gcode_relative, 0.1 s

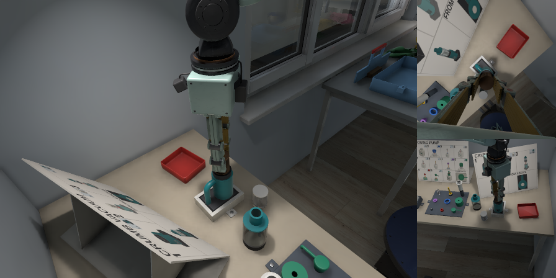R 800 -552 172, 0 0 -100, -78 -62 0, 42. Camera 1076 -194 608, -43 -64 -64, -79 61 -8

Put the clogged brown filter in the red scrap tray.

G91 G1 X0.0 Y0.0 Z0.0 A0.0 B0.0 C0.0 S25.9
